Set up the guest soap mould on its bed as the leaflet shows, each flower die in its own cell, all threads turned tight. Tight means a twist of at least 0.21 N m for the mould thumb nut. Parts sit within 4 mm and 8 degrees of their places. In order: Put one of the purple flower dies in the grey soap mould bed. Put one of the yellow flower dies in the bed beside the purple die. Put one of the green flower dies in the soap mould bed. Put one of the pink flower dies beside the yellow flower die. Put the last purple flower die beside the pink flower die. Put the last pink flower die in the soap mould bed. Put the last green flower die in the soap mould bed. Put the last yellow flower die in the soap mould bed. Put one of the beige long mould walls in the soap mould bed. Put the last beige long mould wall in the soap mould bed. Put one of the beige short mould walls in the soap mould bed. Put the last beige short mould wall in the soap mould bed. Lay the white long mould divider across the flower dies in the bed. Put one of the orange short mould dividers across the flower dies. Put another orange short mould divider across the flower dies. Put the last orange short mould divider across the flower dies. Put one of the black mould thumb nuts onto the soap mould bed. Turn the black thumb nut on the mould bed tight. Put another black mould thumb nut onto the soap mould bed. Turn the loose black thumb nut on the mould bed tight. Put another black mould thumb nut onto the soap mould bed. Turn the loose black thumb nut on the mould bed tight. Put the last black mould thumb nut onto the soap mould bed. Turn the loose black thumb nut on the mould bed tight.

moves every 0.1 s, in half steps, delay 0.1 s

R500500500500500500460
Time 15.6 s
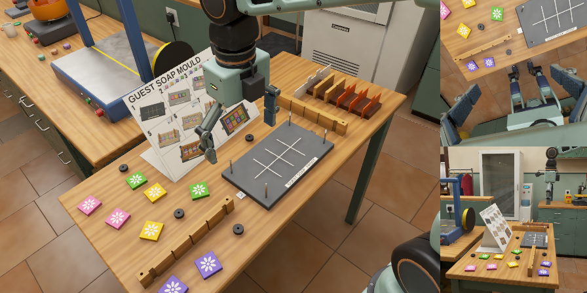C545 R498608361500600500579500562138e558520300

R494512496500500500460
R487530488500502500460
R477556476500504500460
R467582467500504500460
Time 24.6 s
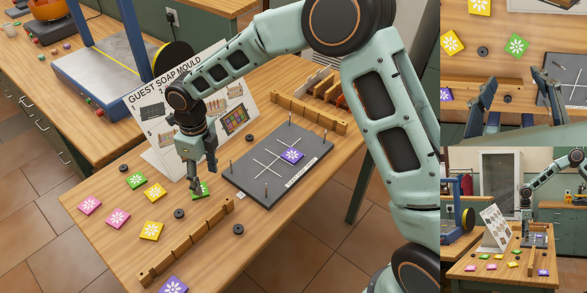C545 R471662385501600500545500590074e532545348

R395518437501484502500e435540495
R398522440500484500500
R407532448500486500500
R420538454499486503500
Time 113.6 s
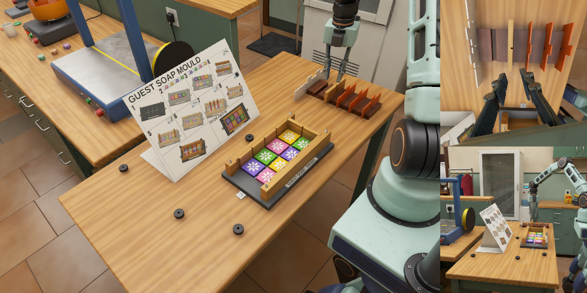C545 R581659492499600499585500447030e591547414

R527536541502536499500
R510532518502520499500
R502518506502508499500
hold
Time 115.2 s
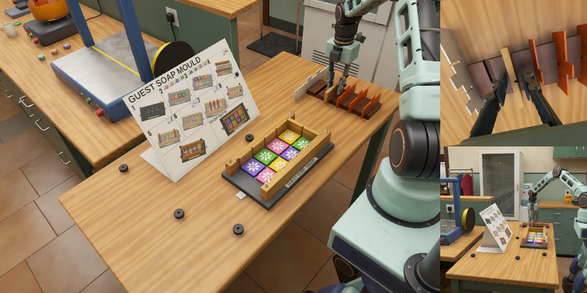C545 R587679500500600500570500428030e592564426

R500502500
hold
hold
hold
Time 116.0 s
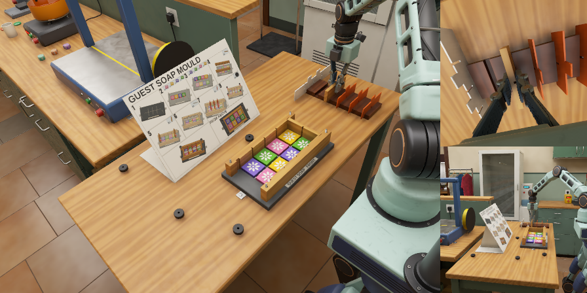C545 R587677500500600500570500429011e591563426

R465424455500480500500
R447430434500468500500
R433444418498460501500e489432438
R426460405497458499500e487438439
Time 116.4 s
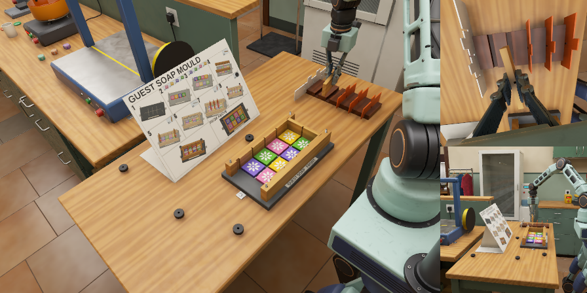C545 R577662489500600501582501443011e589549416

R424472404498458501500
R421482403498456501500
R421486403498456501500
R420490401498456501500
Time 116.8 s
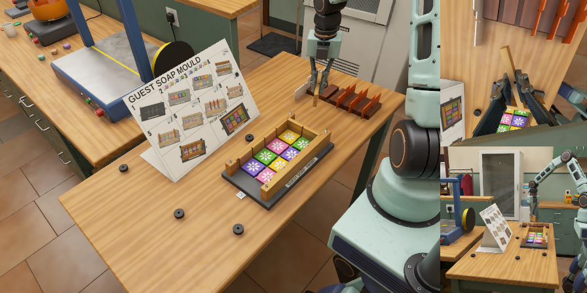C545 R562657470500600501595500468011e585537402

R423494402498458501500
R420498401498458501500
R420498401498458501500e482482462
R423496402498458501500e484486467
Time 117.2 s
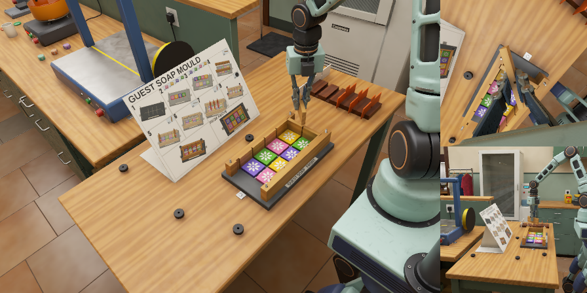C545 R544655449500600501600500501011e579530391

R424496404498458501500
R424498404498458501500
R420500401498456501500
R420502401498458501500
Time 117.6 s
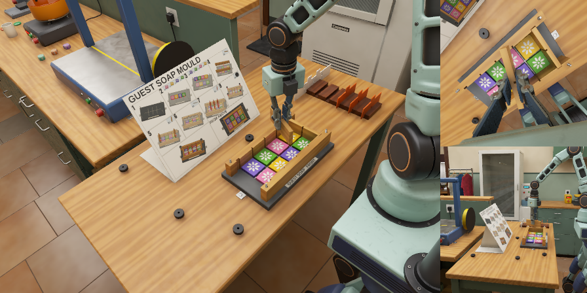C545 R525655425501600501593499537011e574527383

R423506402498458501500
R431512412498462501500
R439520424498466501500e470512517
R455526446499478503500e474514524
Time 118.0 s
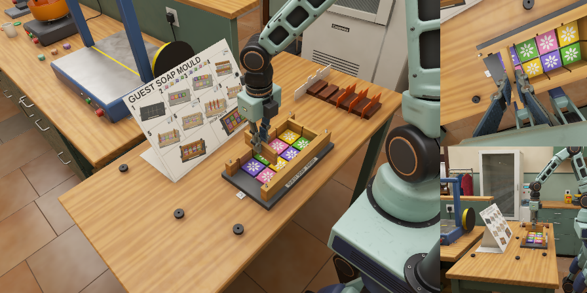C545 R510656407501600501579499561011e567526381

R475526471499490503500e479512520
R492516488498496501500
hold
hold
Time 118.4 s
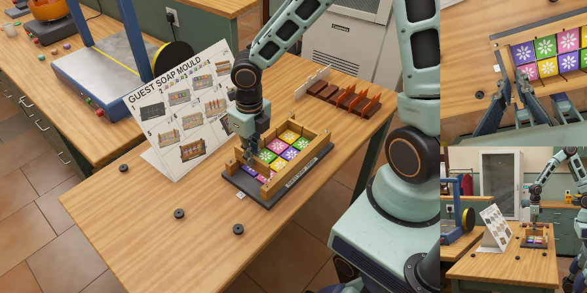C545 R503661399501600500572500570011e562529385

hold
hold
R501506502499500503500
R503512503
R503510501
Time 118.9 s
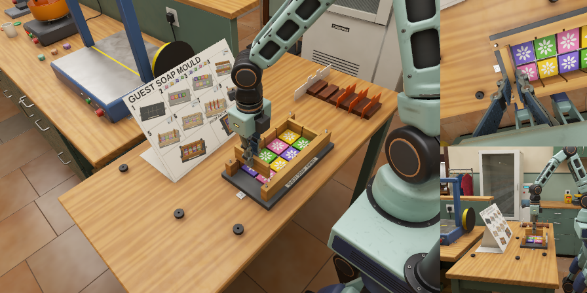C545 R503662399500600500572500570011e563529385

R502508499
R502508499
R500508500
R500506500
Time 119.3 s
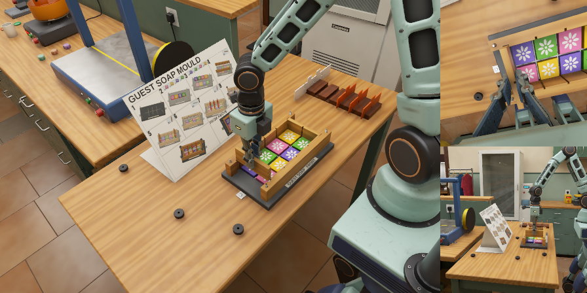C545 R504664400499600499572501570011e562530386

R499502498
R497502499
hold
R500502500
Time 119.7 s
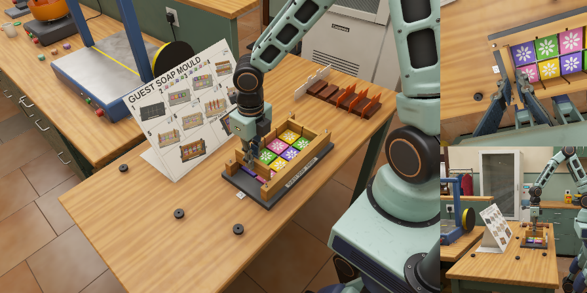C545 R504665399500600499572501570011e561530387

hold
R502502499
R502504499
R500504500
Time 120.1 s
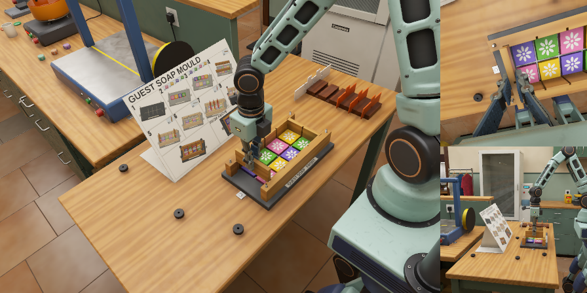C545 R504665399499600500572501570011e561530387

hold
hold
hold
R500518500
R500536500
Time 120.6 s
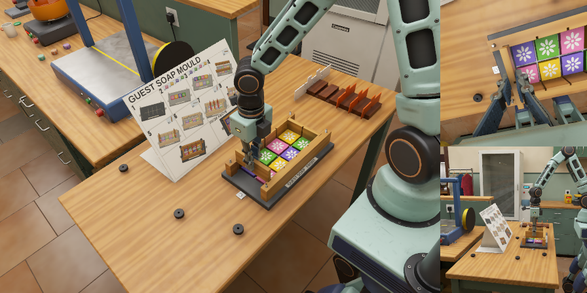C545 R504666399499600500572501570011e561530387

R499544498
R497540499
R500532500
R500522500
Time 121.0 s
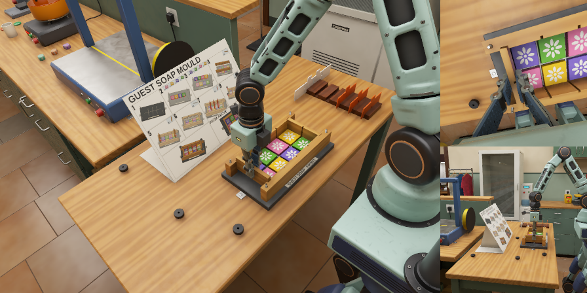C545 R504674399499600499572501570011e555534392

R500510500
hold
hold
R500500500
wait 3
R500500500500500500515
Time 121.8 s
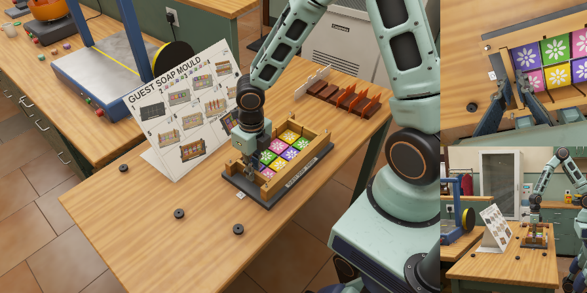C545 R504677399499600500572501570011e554536393

hold
hold
hold
hold
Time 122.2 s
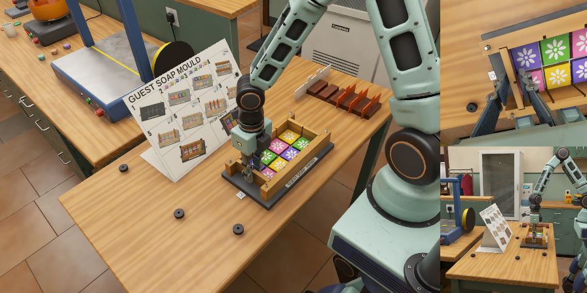C545 R504677399499600500572501570026e554536393

hold
R500492500
R500474500
R501452502
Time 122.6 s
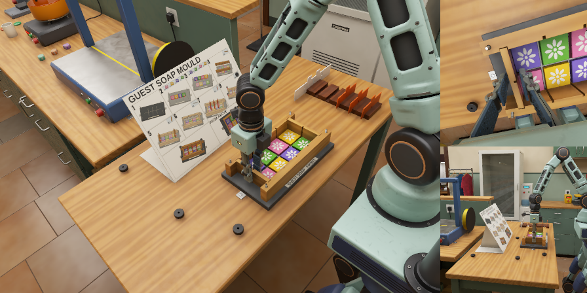C545 R504675399499600499572501570026e554535393

R503426509
R514422529500504500500
R533442565500518500500
R550470595497530499503
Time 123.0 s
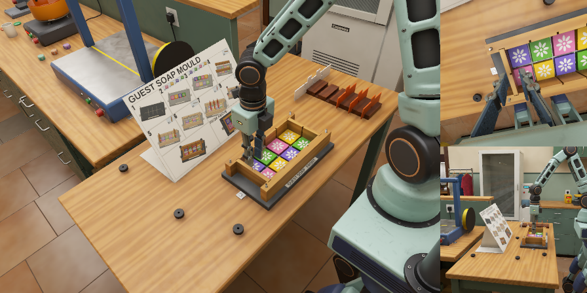C545 R506661404499600500574501568026e563529385

R558488609497538499503
R557500607500540500500
R557504607502542499500e523512534
R556504605502542499500e522516537
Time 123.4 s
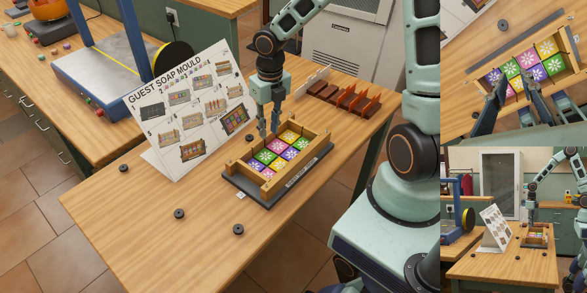C545 R519658426499600499590502544029e570529388

R557502607502542499500e518518538
R556502605502542499500e516520539
R556504605502542499500
R559504608501542497500
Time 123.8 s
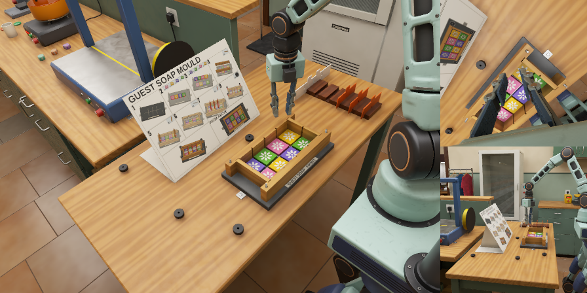C545 R530658447498600500599502517029e575533397

R557504607501542497500
R556504605502542499500
R556502605502542499500
R556502605502542499500e514544550
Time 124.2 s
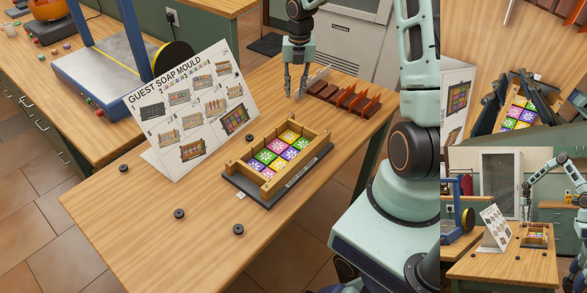C545 R545659473499600500598501480029e578540407

R557504607502542499500e514552552
R558504605502540499500e508558552
R556504605502540499500e504564554
R553506602502540499500e502572554
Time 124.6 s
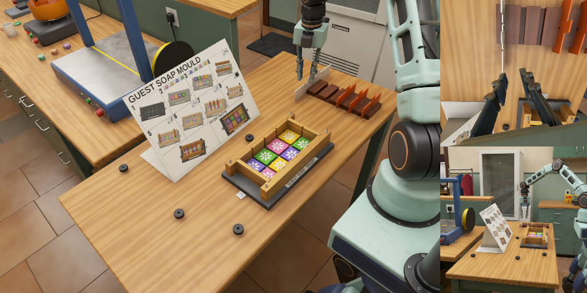C545 R559659496499600500587501450029e581552419

R550510593501538497500e501578551
R540512577501530497500
R524516551504518499500
R514518529
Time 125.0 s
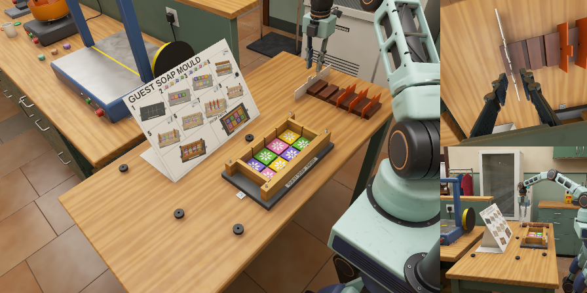C545 R569662515500600499571499430029e581570431

R507508513502502499500
R501502504
hold
hold
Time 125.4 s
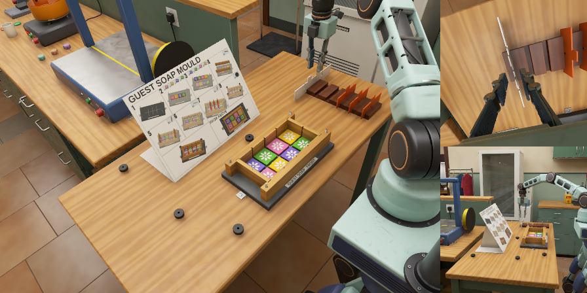C545 R570664517500600500570500428029e581575433

R498518501
R496538501
R498554501
R500556500
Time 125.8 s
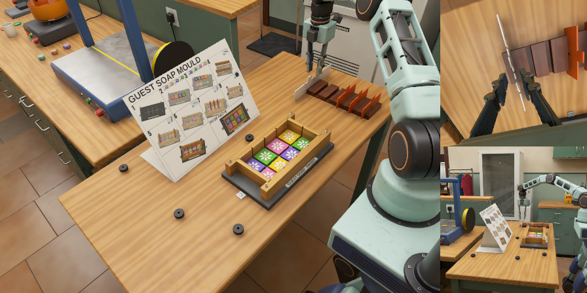C545 R570668517500600500570500428029e581576433

R500550500
R498538501
R498524501
R500510500501500502471
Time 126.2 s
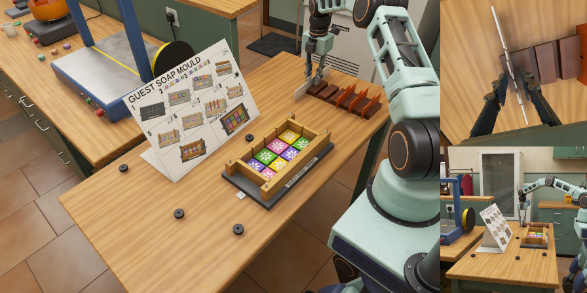C545 R570679517500600500570500428029e581581435

R500504500
hold
R500502500
hold
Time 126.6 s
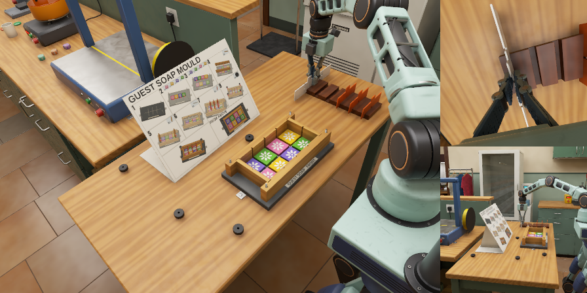C545 R570680517499600500570500428003e581582436

hold
hold
hold
R499478498
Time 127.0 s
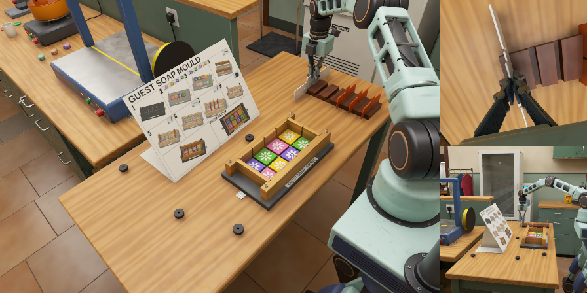C545 R570680517499600500570500428002e581582436

R495452493
R487430470
R476422445
R465428419
